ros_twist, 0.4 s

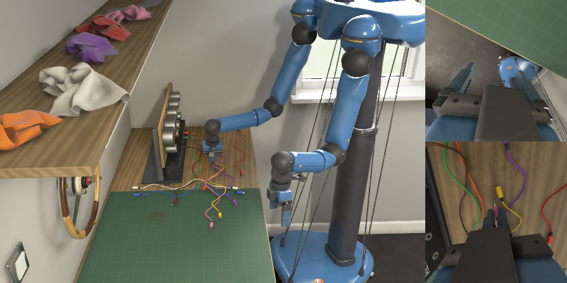R 535 -208 885, -3 -27 -96, -99 13 0, 11. L 440 386 981, 0 0 -100, 0 -100 0, 94. Base. Camera 970 1509 1958, -22 -85 -48, -96 27 -3

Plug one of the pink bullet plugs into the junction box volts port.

right_twist: {linear: {x: -0.067, y: -0.155, z: 0.089}, angular: {x: -0.02, y: 0.00, z: 0.98}}
right_gripper: {position: 0.000}
left_twist: {linear: {x: 0.000, y: 0.000, z: 0.000}, angular: {x: 0.00, y: 0.00, z: 0.00}}
left_gripper: {position: 0.094}
cmd_vel: {linear: {x: 0.000, y: 0.000}, angular: {z: 0.000}}
